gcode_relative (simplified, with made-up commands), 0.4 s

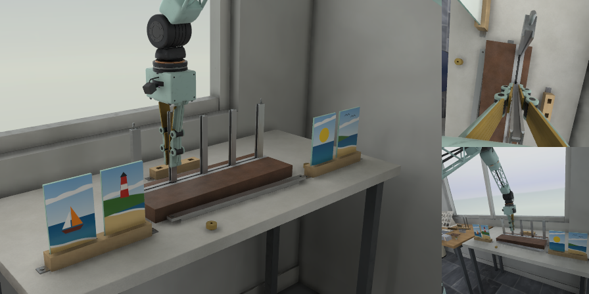R 887 118 111, 0 0 -100, 100 0 0, 13. Base. Camera -198 885 567, 72 -62 -31, -65 -76 1

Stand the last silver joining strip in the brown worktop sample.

G91 G1 X-0.1 Y0.0 Z-9.4 A0.0 B0.0 C0.0 S0.2
